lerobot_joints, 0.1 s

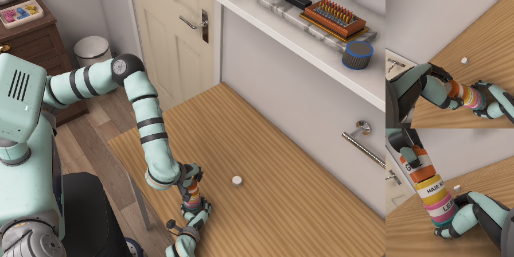R joints 38 51 -60 105 15 -5 115, 461 -43 20, -8 93 -37, 100 9 0, 52, tips 14 8 105, 18 72 105, 4 73 105. L joints 123 17 -105 94 -125 100 -73, 465 -44 138, 0 -1 -100, -79 -61 1, 45, tips 13 -10 105, 18 -68 105, 3 -68 105. Torso joints 217. Base. Camera 353 -604 1062, 14 64 -76, 96 -27 -4
{"right_j1.pos": 37.8, "right_j2.pos": 51.4, "right_j3.pos": -60.0, "right_j4.pos": 105.3, "right_j5.pos": 15.2, "right_j6.pos": -4.7, "right_j7.pos": 114.7, "right_grip.pos": 65, "right_thumb_x.pos": 13.9, "right_thumb_y.pos": 7.7, "right_thumb_z.pos": 104.6, "right_index_x.pos": 18.4, "right_index_y.pos": 71.8, "right_index_z.pos": 105.4, "right_middle_x.pos": 4.0, "right_middle_y.pos": 73.0, "right_middle_z.pos": 105.0, "left_j1.pos": 123.2, "left_j2.pos": 17.3, "left_j3.pos": -104.8, "left_j4.pos": 94.2, "left_j5.pos": -124.9, "left_j6.pos": 100.0, "left_j7.pos": -72.8, "left_grip.pos": 56, "left_thumb_x.pos": 12.9, "left_thumb_y.pos": -10.4, "left_thumb_z.pos": 104.6, "left_index_x.pos": 17.6, "left_index_y.pos": -68.1, "left_index_z.pos": 105.0, "left_middle_x.pos": 3.3, "left_middle_y.pos": -67.9, "left_middle_z.pos": 105.5, "t1.pos": 217.4, "forward.pos": 0.0, "left.pos": 0.0, "turn_left.pos": 0.0}

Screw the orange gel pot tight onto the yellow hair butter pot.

{"right_j1.pos": 37.9, "right_j2.pos": 51.4, "right_j3.pos": -60.3, "right_j4.pos": 105.1, "right_j5.pos": 15.3, "right_j6.pos": -4.8, "right_j7.pos": 114.8, "right_grip.pos": 46, "right_thumb_x.pos": 14.3, "right_thumb_y.pos": 39.4, "right_thumb_z.pos": 97.5, "right_index_x.pos": 16.9, "right_index_y.pos": 49.9, "right_index_z.pos": 102.2, "right_middle_x.pos": 4.3, "right_middle_y.pos": 61.2, "right_middle_z.pos": 103.5, "left_j1.pos": 123.0, "left_j2.pos": 10.9, "left_j3.pos": -105.8, "left_j4.pos": 81.1, "left_j5.pos": -117.0, "left_j6.pos": 112.0, "left_j7.pos": -66.1, "left_grip.pos": 56, "left_thumb_x.pos": 12.9, "left_thumb_y.pos": -10.5, "left_thumb_z.pos": 104.6, "left_index_x.pos": 17.3, "left_index_y.pos": -67.6, "left_index_z.pos": 105.0, "left_middle_x.pos": 3.3, "left_middle_y.pos": -68.0, "left_middle_z.pos": 105.4, "t1.pos": 217.3, "forward.pos": 0.0, "left.pos": 0.0, "turn_left.pos": 0.0}
